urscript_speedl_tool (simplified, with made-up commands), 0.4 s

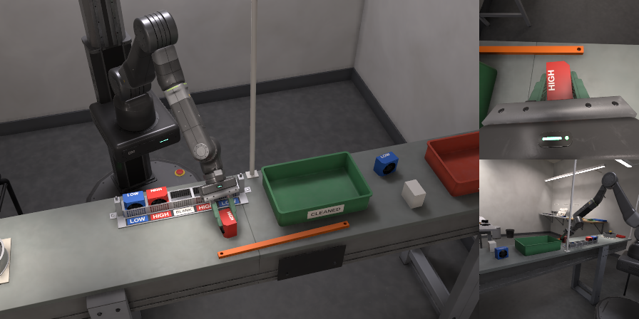R -46 1304 1089, 26 73 -63, -92 0 -38, 39. Base. Camera 2097, 0 69 72, 100 1 0

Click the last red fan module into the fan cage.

speedl(in_tool([0.040, 0.000, -0.099, 0.47, 0.27, -0.44]), a=5)
rq_move(255)
set_base([0.000, 0.000, 0.000])
